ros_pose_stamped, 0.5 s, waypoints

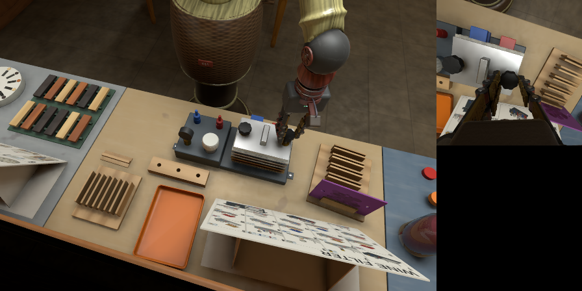R 550 336 173, 0 1 -100, -27 96 1, 36. Base. Camera 983 227 785, -49 -10 -87, -23 97 2
pose: {position: {x: 0.5498, y: 0.3363, z: 0.1729}, orientation: {x: 0.139, y: -0.990, z: -0.003, w: 0.001}}
gripper: {position: 0.0361}
base: {forward: 0.0000, left: 0.0000, turn_left: 0.000}

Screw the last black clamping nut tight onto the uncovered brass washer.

pose: {position: {x: 0.5530, y: 0.3377, z: 0.1718}, orientation: {x: 0.139, y: -0.990, z: -0.003, w: 0.002}}
gripper: {position: 0.0002}
